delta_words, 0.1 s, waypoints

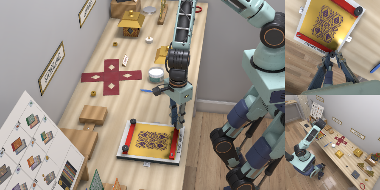R 100 1100 1204, 0 100 0, -57 0 82, 23. Base. Camera 1157, -2 63 78, 100 3 0

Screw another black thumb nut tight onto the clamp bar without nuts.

R down 3 tipaway 0 close 7 B500500500
